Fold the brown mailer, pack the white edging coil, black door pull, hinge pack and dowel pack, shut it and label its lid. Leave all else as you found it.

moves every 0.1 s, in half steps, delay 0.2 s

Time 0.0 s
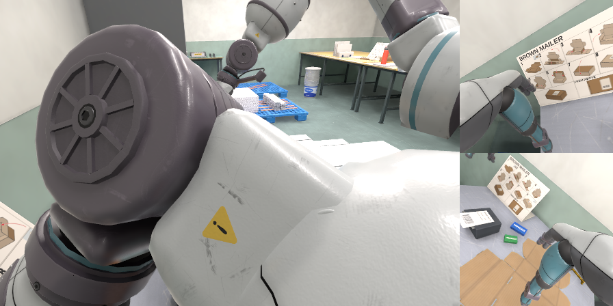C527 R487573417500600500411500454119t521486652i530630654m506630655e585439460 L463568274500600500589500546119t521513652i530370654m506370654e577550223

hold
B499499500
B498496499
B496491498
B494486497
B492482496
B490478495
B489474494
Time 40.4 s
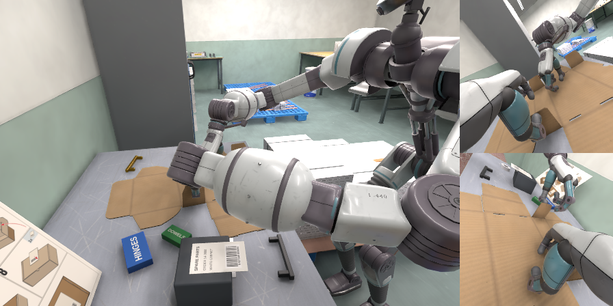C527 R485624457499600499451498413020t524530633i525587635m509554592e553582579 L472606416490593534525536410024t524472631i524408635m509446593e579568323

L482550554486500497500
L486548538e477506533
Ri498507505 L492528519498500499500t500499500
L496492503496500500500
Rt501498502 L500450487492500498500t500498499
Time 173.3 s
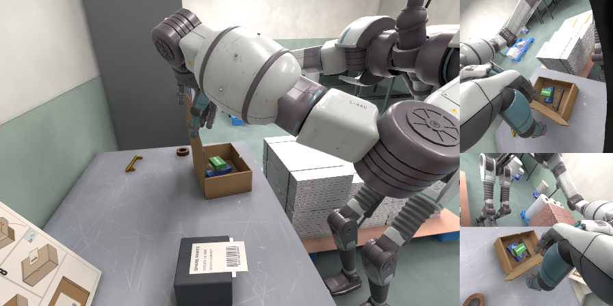C527 R465559478487598489576503435062t521517653i530599655m506599654e528542563 L482559415482598503468497405062t521483653i530400655m506400655e567542334

Re512468502 L500504500e513472505
Re513466500 Le514472508
Re513464500 Le516468509
Re514462499 Le516466509
Re514462499 Le517464511
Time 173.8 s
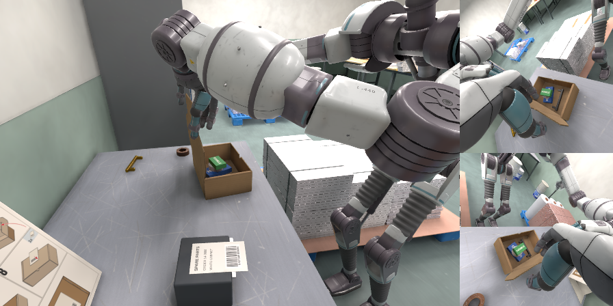C527 R465559478487598489576503435062t521517653i530599655m506599654e531534564 L482559415482598503468497405062t522483653i530400655m506400655e570535335

Re514462496 Le517464514
Re515460494 Le516460516
Re515460493 Le518460517
Re514464492 L503500499e515466518
R502500501e514468492 Le514470517
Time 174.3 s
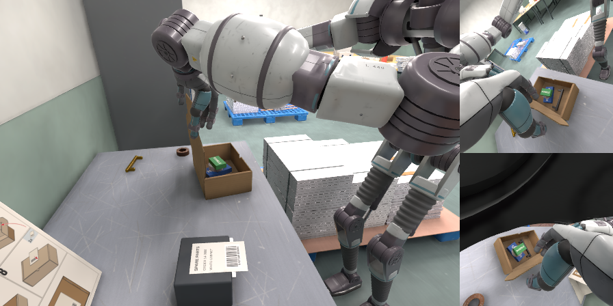C527 R465559478487598489576503435062t521517653i530599655m506599654e535524563 L482559415482598503468497405062t521483653i530400655m506400655e574526338

R502498501e511474492 L502500501e511474517
Re508476493 Le507476515
R497496501 L498496499
R500498500e505488496 L498496499e505486507
Re504490497 Le503488506
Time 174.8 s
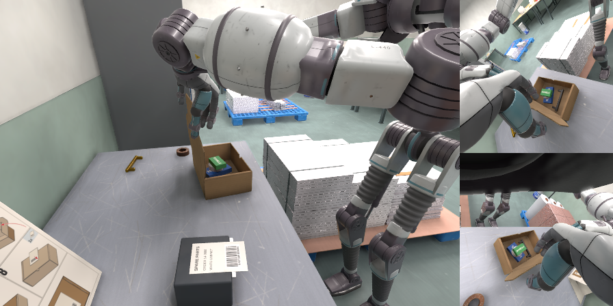C527 R466559478487599489576503435062t521517653i530599655m506599654e538516561 L482559415483598503468497405062t522483653i530400655m506400655e578518343

hold
L503500499
hold
hold
R497494501
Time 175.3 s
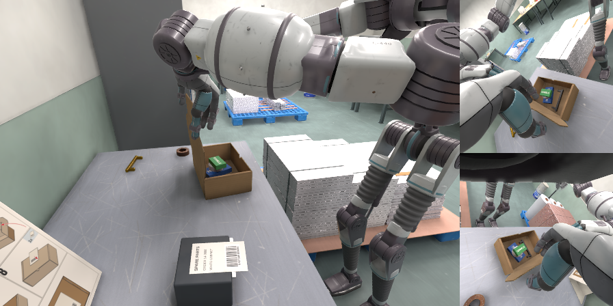C527 R466559478487599489576503435062t521517653i530599655m506599654e539515560 L482560415483598503468497405062t522483653i530400655m506400655e579516344

Rt500503500i500499500m500499500 Lt500499500i500501500m500501500
R500512500t500506500i500496500m500496500 L500512500t500496500i500505500m500505500
R499530502t500509500i500492500m500492500 L501530498t500492500i500508500m500508500
R499560502t500510500i500490500m500490500 L501560498t500490500i500510500m500510500
R499580502502500501500t500511500i500489500m500490500 L501580498t500489500i500510500m500510500
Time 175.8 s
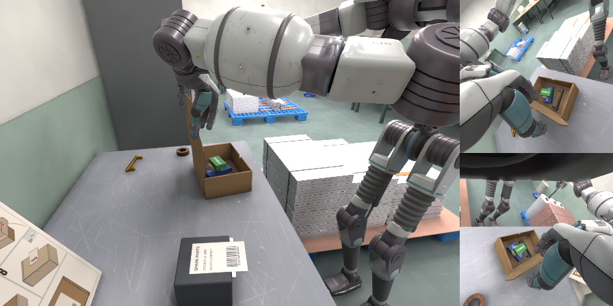C527 R465560478487598489576503435055t521521653i530597655m506597654e539515560 L482560414482598503468497405057t522481653i530404655m506403655e579516344

R504566500500508500500t500509500i500495500 L506568501501490498500t500490500m500506500
R513540500497522496500t501497500i500495500m500495500 L512540507504478497500t499500500i500504499m500501499
R522510501494534494500t501500500i500498500m500499500 L519510511508466498500t501493498i499508498m500504498e533520465
R530500500492540493500t502509498i500493498m500498499 L524502515509462496500t503482495i499514496m500507498
R530498498493540492500t504522495i500488497m500495498 L523502520509460496500t504473492i499517495m500509497
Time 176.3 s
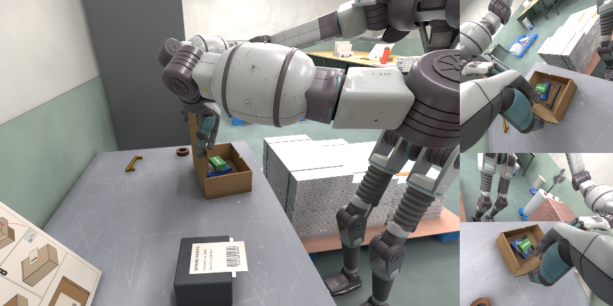C527 R467575478488599490570501429035t520529653i530585655m506585654e542521561 L483575415484599503477499403036t520471653i530416655m506413654e582525344

R530498491494540490500t504530491i500484495m500492497e532500550 L519500524509460496500t503477493i500511496
R527496480496540491500t503523493i500490497m500494498e527494542 L513498530507460495500t502481494i500508498m500510498
R528498470499540493500t502515496i500494499m500495499 L508496539506460494500t501490498i500503500
R525496459499536493500t500505499i500500501 L502496547504464493500t500496500i500501501m500503501
R520496454500532496500t499500501i500502502m500499501 L495498550501468494500t499499501i500500502
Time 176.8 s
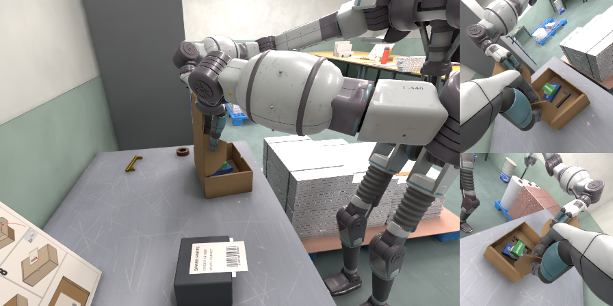C527 R474575476491599490541495409004t523548649i530568650m506577652e550522573 L488575421487599504512505401002t523452648i529433650m507425651e590530336

R513498464499522497500t499498501i500503502m500501502 L492500539500480496500t499501501i500499502m499500502
Rt500499501i500504502m500505503 L495498522500492500500t500501500i500498501m499497502
R501500494t501499500i500504501 Lt501501500i500497501m499496502
Rt500498501i500504501 Lt500502501i501496501m500497501
Rt499495501i500506501 Lt500502501
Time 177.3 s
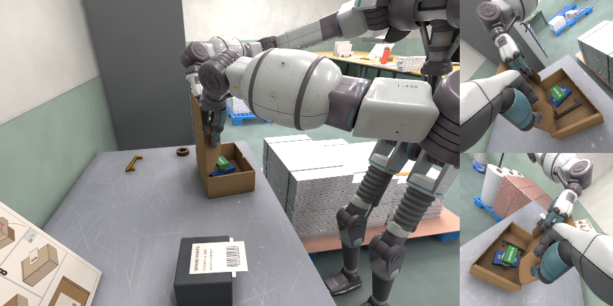C527 R478575469493599493522495403014t522541652i530573654m506578654e552522576 L488575428490599502531505405011t521460652i529430653m506425653e590530337

Rt499494501i500507501m500503500 Lt500501500i500497500
Rt499495500 Lt500501501i500493501m500496501
Rt500497500 Lt500503501i500492501m500495501
Rt500499500 Lt500502500
Li500497500m500498500
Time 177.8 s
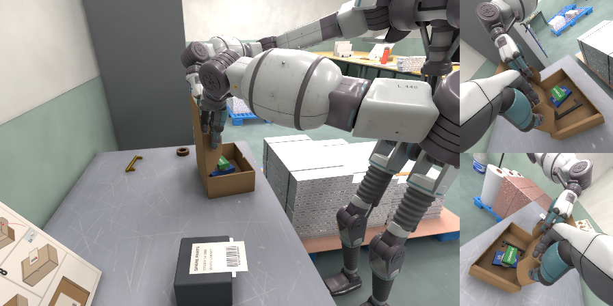C527 R478575469492599493522494403029t521532653i530582655m506582654e552523576 L488575429490599503531506405023t521465654i530423654m506421654e590530337

Rt500502500
Rt500503500
Ri500501500m500501500 Lm500499500
R498500512500498500500t500499500i500505500m500505500 L505498487500502500500t500502499i500496500m500496500
R497500530499496502500t500495499i500508500m500508500 L511496467502506501500t500506499i500493500m500492500e515494476
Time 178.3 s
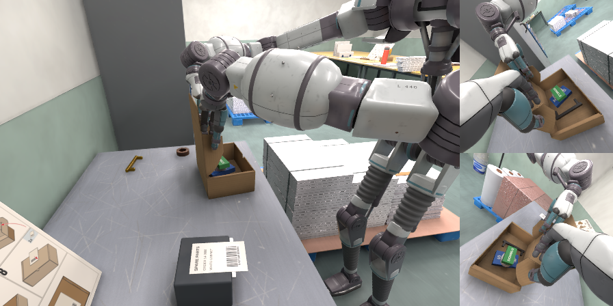C527 R478575469492599493522494403031t521530654i530582655m506582654e552523576 L488575429490599502531506405029t521468653i530418654m506418655e590530337

R503504552499498506500t500490499i500509500m500509500 L517478452503504499500t500510499i500490500m500490500
R518508567496500511500 L522450451505498496500t500513500i500489500m500489500
R538516564496506520500t500496500 L523418467507486492500t500511501i500489500m500489500
R558526552495514527500t501500500 L518400487509476487500t500510501i500489500m500489500
R562532525494518531500t500501500 L512398507507468488500t500507500i500491500m500491500e499452477
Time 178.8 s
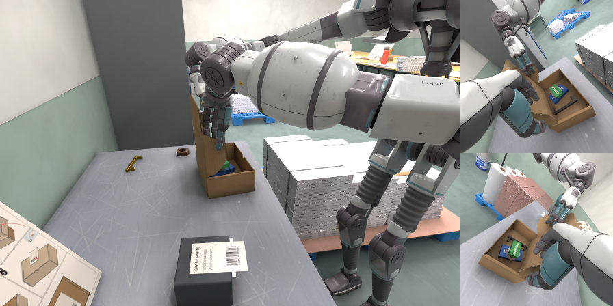C527 R479576479487599491524494403050t521522653i530592655m506592654e557521583 L491569419491599505531507405054t521480653i530406655m506405655e594528331

R552530501492518532500 L508404518504462493500i500494500
R542530482489516533500 L501412523501460498500
R537534474487516532500 L496422528500460500500
R536532472488516530500 L485438531500462500500
R533528473490514526500 L475462534500466500500
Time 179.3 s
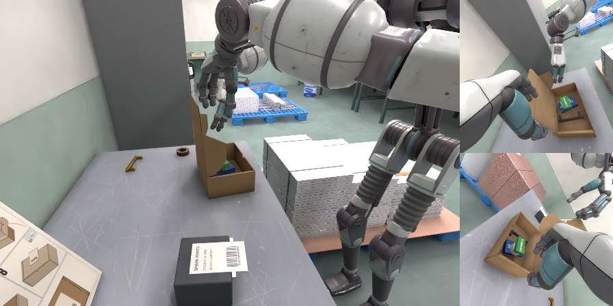C527 R491583482459591489510492401050t521522653i530593655m506593654e574515601 L494544422495600507558509419073t521489653i530395655m506395655e594517325

R530528475491512525500e532536508 L463480534500470500500
R525534475491512525500e536558501 L448492540499468502500
R521542478492512523500e539568496 L434496546499462502500
R510544485494508515500 L429504550499460502500
R497540496 L427500554499458502500
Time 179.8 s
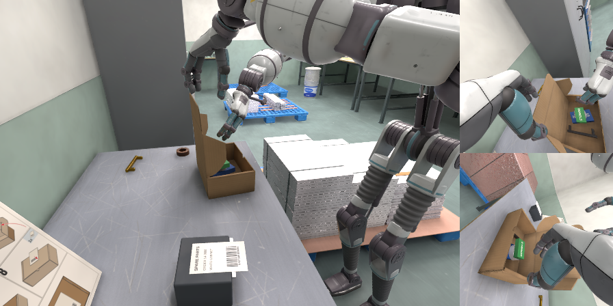C527 R497590476440580488501486401050t521522653i530593655m506593654e582521604 L487536430494600506578508438074t521489653i530395655m506395655e587511330

R495534502 L427504554499458502500e445486575
R497526501 L426504553499458502500
R498514499 L427502551499460502500
L429504550499460502500
L434506546498460504500
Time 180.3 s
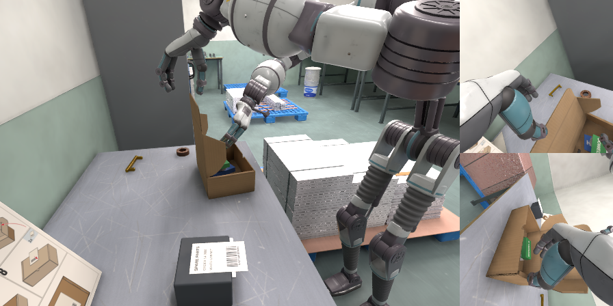C527 R498599474435575489498484401050t521522653i530593655m506593654e586530602 L467537444493600503596508473074t521489653i530395655m506395655e573508349

L443518542498462504500
Rt501501501 L465544531499476502500e482508558
L490566518e496522528
L522560510498498495500
L548536512499500490500
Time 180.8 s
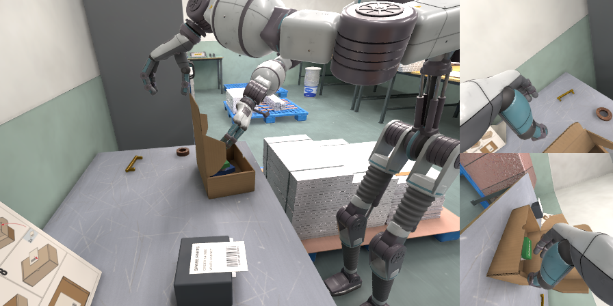C527 R498599475435575489498484401049t521523653i530593655m506593654e586531602 L453543455492600500600508501074t521489653i530395655m506395655e564506371

L556516515500500488500
L548512512500502488500
Rt502501500 L527504508
Rt502500499 Lt500501500
Rt502500499
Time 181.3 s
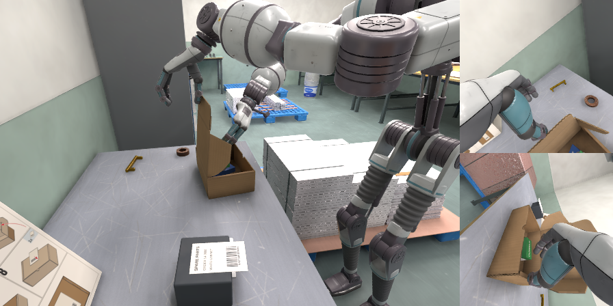C527 R498599474435575489498484401049t521523654i530593655m506593654e586531602 L463550457499600500600501501074t521489653i530395655m506395655e565511370

hold
hold
Lt501501501
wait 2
L502500501
Rt502501501
hold
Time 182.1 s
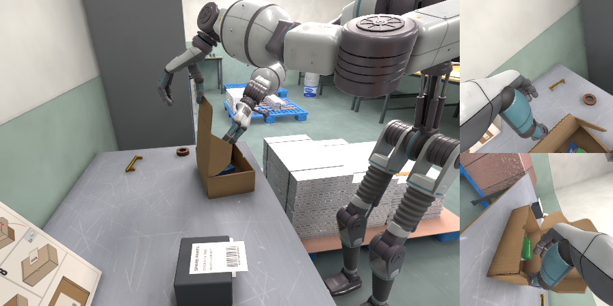C527 R498599474435575489498484401050t521523653i530593655m506593654e586531602 L465550458500600500600500501075t522490654i530395655m506395655e565511370

Rt503501501 Lt500500499
hold
R501504498 L504500500i500504500m500504500
R501510498t502501500 L514502503t500497500i500505500m500505500
R502512496 L528504506t500495500i500505500m500505500
L538506509t500495500i500502500m500501499e505506482
Rt504500500 L540508510t501487499i500507499m500504499e505506482
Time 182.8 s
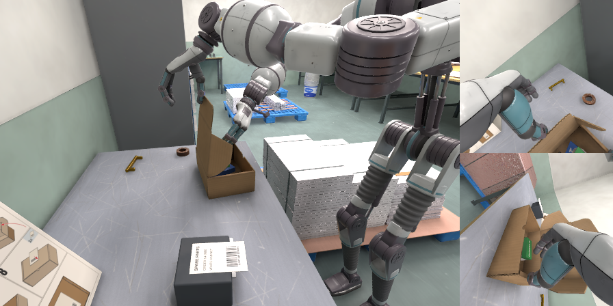C527 R498599474435575489498484401049t521523654i530593655m506593654e586531602 L465550458500600500600500501072t522489653i530397655m506397655e566512369

R498508499t505501500 L540510510t501480498i500513499m500507499e506508485
Rt506501500 L540510510t500502500i500499500m500500501
Rt507501500 L540514510t500511501m500498501
L540516510t500516501
Rt508501500 L540514510t500512501
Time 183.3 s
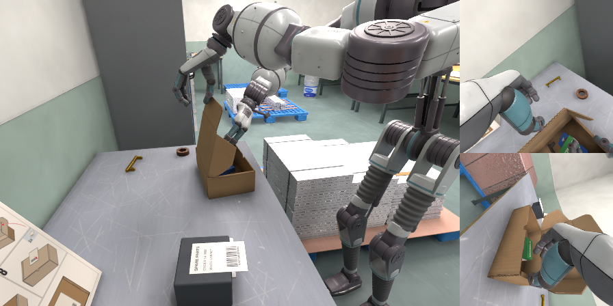C527 R498600474435575489498484401049t519523653i530593655m506593654e586532601 L476552460500600500600500501044t521471652i530408654m506404654e567514365

Rt508501500 L541518509501500503500t500511500
L538526509501500507500
L534534509499500511500t503509500
R496508503t506497501 L525532509499500511500e512518486
Rt506496501 L516524509500500509500t505505501
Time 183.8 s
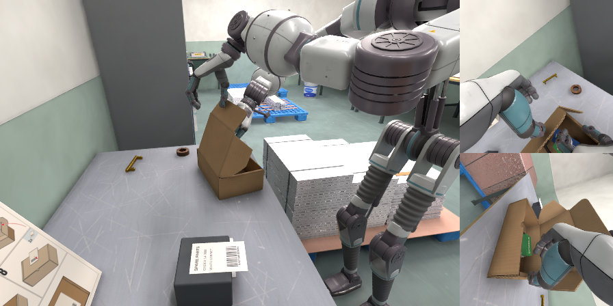C527 R498600474435575489499484401047t521525652i530593655m506593654e586532601 L485555462498600500600502501062t518483653i530401654m506401655e570519362

Rt506495501 Lt506504501
Rt505494502
Rt505493502 Lt505503501
Rt505492502 Lt505502501
Rt505492501 L499506502t502500500i500502500m500502499
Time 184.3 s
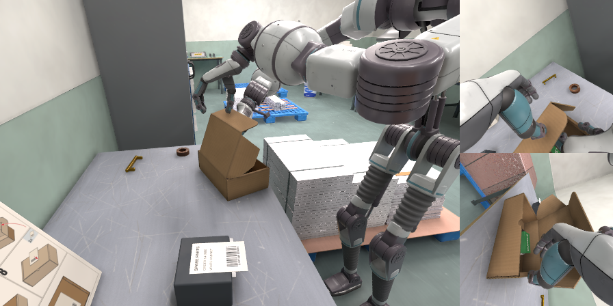C527 R498600474435575489499484401045t522527652i530593655m506593654e586532601 L490559463492600500600508500065t521487653i530401654m506401655e572521360

R496514503t504491501 L507510504501492503500t500495500i500505501m500506500
R497516501t504490501 L515514506500486504500t499491499i500508500m500509500
L523520508500482509500t500489500i500510500m500510500
Rt505490501 L522526505499482511500t501489500m500505500
L509536500498486512500t502490500i500505500m500505500
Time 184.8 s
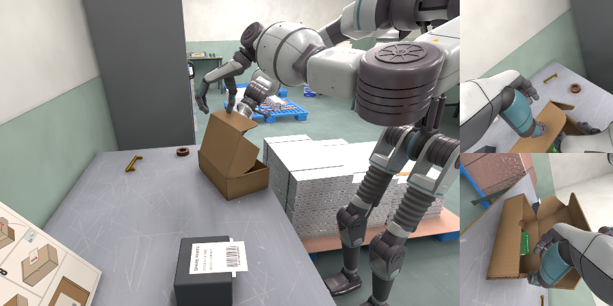C527 R498600473435575489499484401047t521525653i530593655m506593654e586532601 L492560464491600500599509505055t520482653i530406655m506407655e572523360

Rt506490501 L492538493498494512500t502498500i500505500m500504500
L475534487498498512500t502498500e507510492
Rt506489501 L465530481t502497499
L460526478t501493499i500503499
L460522478499500502500t501492499i500504499m500502499
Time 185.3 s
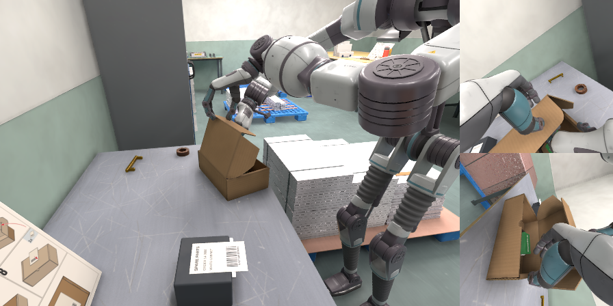C527 R499600473435575489499484401048t521525653i530593655m506593654e586532601 L493566463482598498597518513037t520473653i530415655m506416654e574528361

Rt507489501 L465518481t501495500i500502500
L471516486i500501500
Rt507488501 L481512492i500501500
L489510496
L494508499499500502500
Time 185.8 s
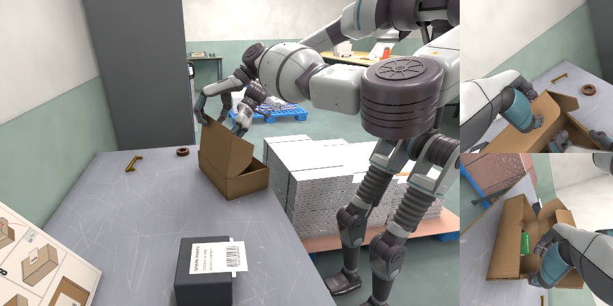C527 R499600473435575489499484401048t521524653i530593655m506593654e586533601 L486570458480598497597520513027t522465652i530418654m506418654e575528360

hold
hold
Rt507485500i500503500m500503500 L500496496500496500500e499492497
Rt507484500 L507484492500492500500i500501500
L509474491500488500500t499501500i500499500m500499500
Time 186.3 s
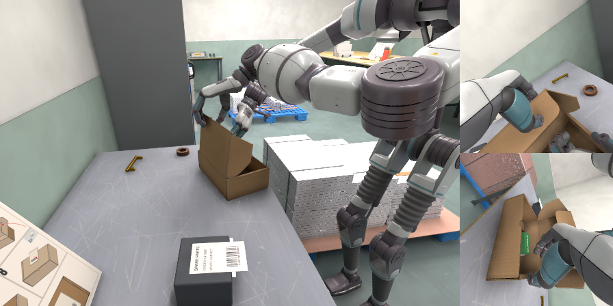C527 R499600473435575489499484401048t521524653i530593655m506593654e586533601 L485570458480598497597521513027t522465652i530418654m506418654e575529360

R501508503498498499500 L509468491500488500500
R509484500498488499500t498504500 L505450491499492502500t499500499i500500499m500498500
R520470502498476499500t495510500 L500440488t499500500m500498500e490468492
R519468511498476499500t495511500e475412521 L505450473504500500500t499505500i500495500m500495500e506476469
R516476516499480497500t497507500e483424518 L512466457511502501500t499510501i500491501m500491501e525492445
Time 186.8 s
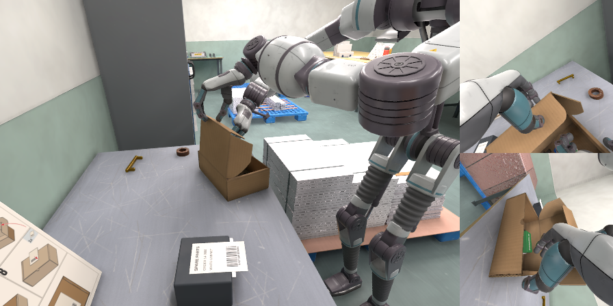C527 R498601474435575488500484401067t528509653i530595655m506596655e585530602 L487565456480598496596521521031t522468653i530416655m506417654e574526359

R515478515500484496500e483430514 L521476445514504503500i500491501m500492501e540504431
R507476524497490494500e492434514 L523478442515504506500t500506500m500494500e544506428
R502484542495498488500e510450519 L524482443516504504500i500498500
R499490556494504485500e524466522 L524488444514504503500m500499500
R498490558494506485500e532476524 L524488444514504503500t500501500
